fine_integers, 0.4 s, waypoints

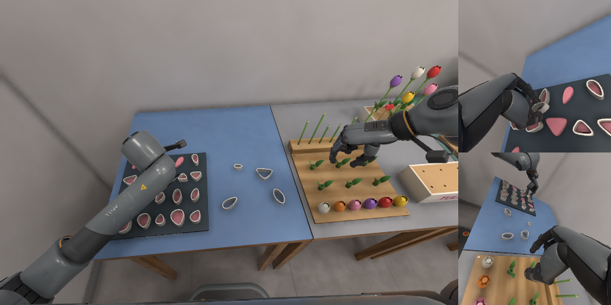R 436 -322 174, -1 0 -100, 45 89 0, 19, tips 16 22 124, 26 71 125, 6 44 75, -13 40 67. L 508 222 71, -1 0 -100, -85 -53 1, 5, tips 16 -30 123, 25 -61 124, 6 -44 66, -13 -41 59. Base. Head -2 52. Camera 125 -2 617, 61 -2 -79, -3 -100 0
43591,-32171,17362,-7303,-30396,-12,1918,1623,2160,12381,2568,7083,12529,560,4372,7459,-1311,4022,6657,50781,22189,7121,27452,-15165,-97,521,1620,-3049,12330,2473,-6052,12433,560,-4389,6584,-1336,-4119,5865,0,0,0,-298,9093

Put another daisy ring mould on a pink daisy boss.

43594,-32183,17352,-7303,-30393,-14,1929,1626,2124,12383,2521,7091,12526,560,4377,7389,-1320,4045,6642,52317,27723,6817,30228,-8539,-144,0,1737,-3637,12175,2376,-5519,12257,560,-4390,6574,-1323,-4123,5855,0,1,0,-327,9081
